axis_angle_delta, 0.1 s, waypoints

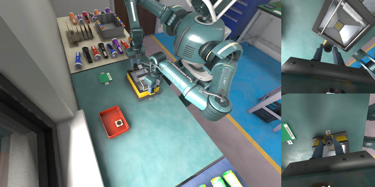R 377 -111 95, 0 -1 -100, -100 -2 0, 32. L 376 119 94, 0 0 -100, -94 -35 0, 32. Base. Camera 677 506 690, -30 -52 -80, -90 44 5

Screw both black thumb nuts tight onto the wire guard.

right position: 0.0 0.1 0.0; rotation: 0.02 0.18 -0.98 0.3
left position: 0.0 0.0 0.1; rotation: 0.03 -0.35 0.93 0.3; gripper: 3.2
base: 0.0 0.0 0.0
